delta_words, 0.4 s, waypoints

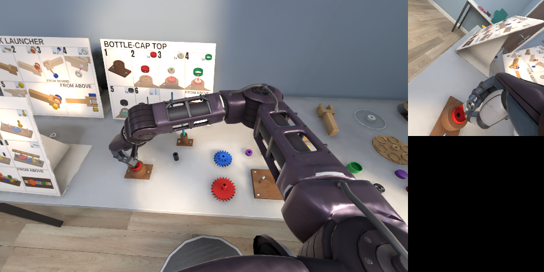R -227 439 254, -1 100 0, -97 -1 23, 14, tips 13 25 104, 20 53 106, 5 50 105, -9 36 47, -18 35 43. Base. Head -16 52. Camera 521, 0 79 62, 100 0 0

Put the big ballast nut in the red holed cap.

R right 6 down 12 tipaway 0 close 14t502513496i498491497m500497499r500500500l500500500 B500500500
